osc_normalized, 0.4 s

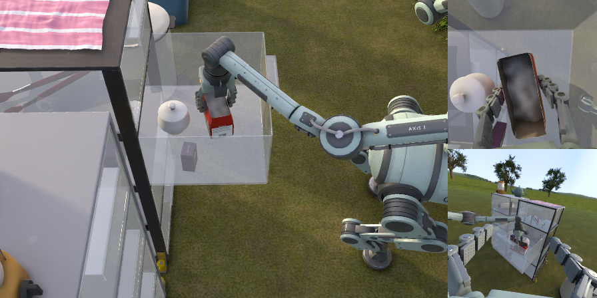R 457 -240 427, 62 78 -7, 78 -63 -5, 116. L 733 51 72, 11 -22 -97, -89 -46 0, 68. Camera 486 902 1045, 15 -58 -80, -97 -24 -1

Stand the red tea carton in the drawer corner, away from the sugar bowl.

[0.000, 0.000, 0.000, 0.000, 0.000, 0.000, -1.00, -0.016, -0.103, -0.012, 0.002, 0.000, 0.448, -0.12]
